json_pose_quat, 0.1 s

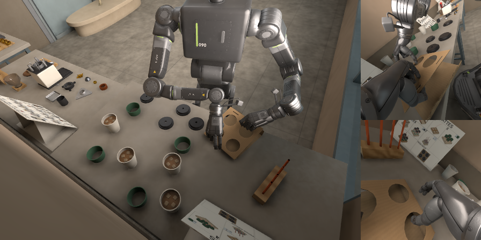R 368 112 51, 7 13 -99, 100 4 8, 70, tips 15 4 124, 24 89 125, 7 89 125, -10 41 66, -21 39 59. L 256 232 58, -3 -27 -96, -42 88 -24, 11, tips 17 -29 107, 18 -66 107, 6 -43 72, -10 -41 64, -21 -39 58. Base. Camera 880 139 847, -58 -24 -78, -29 95 -9
{"right": {"position": [0.368, 0.112, 0.051], "rotation": [0.019, -0.687, -0.723, -0.071], "gripper": 0.070, "thumb": [0.015, 0.004, 0.124], "index": [0.024, 0.089, 0.125], "middle": [0.007, 0.089, 0.125], "ring": [-0.010, 0.041, 0.066], "little": [-0.021, 0.039, 0.059]}, "left": {"position": [0.256, 0.232, 0.058], "rotation": [0.041, 0.209, -0.968, 0.131], "gripper": 0.011, "thumb": [0.017, -0.029, 0.107], "index": [0.018, -0.066, 0.107], "middle": [0.006, -0.043, 0.072], "ring": [-0.010, -0.041, 0.064], "little": [-0.021, -0.039, 0.058]}, "base": [0.000, 0.000, 0.000]}

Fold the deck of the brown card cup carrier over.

{"right": {"position": [0.369, 0.112, 0.020], "rotation": [0.018, -0.687, -0.723, -0.074], "little": [-0.021, 0.040, 0.059]}, "left": {"position": [0.255, 0.231, 0.058], "rotation": [0.042, 0.203, -0.969, 0.132], "thumb": [0.017, -0.030, 0.106], "middle": [0.006, -0.044, 0.072], "little": [-0.021, -0.039, 0.057]}}
